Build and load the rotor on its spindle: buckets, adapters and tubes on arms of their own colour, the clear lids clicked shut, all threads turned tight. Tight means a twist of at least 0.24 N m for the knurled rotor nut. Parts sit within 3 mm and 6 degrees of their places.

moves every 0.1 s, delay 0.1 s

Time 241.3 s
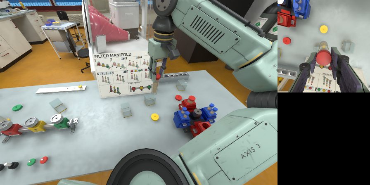C546 R524565338500600501408500461030e581541278 E511546

R545498469e512499446
R545497469e508498444
R545498469e505501447
R546497468e500498445
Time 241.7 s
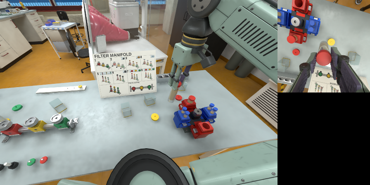C546 R543564325500600500408500461030e587541255 E511546

R546498468e497498447
R546498468e494498450
R545501469e490497452
R541510472e490502457
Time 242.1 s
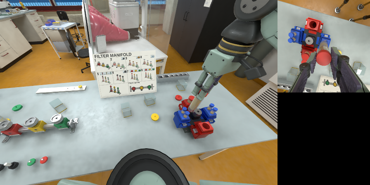C546 R562563311500600500408500461030e586541233 E511546

R536519475500500499500e491505462
R524524484e492503472
R511522492e495503483
R503514498e498502493
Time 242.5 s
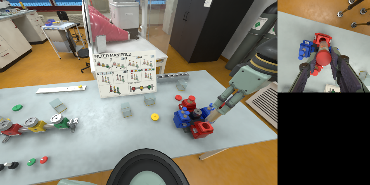C546 R577570301500600500408500461030e582542217 E511546

hold
R500500500
hold
hold
hold
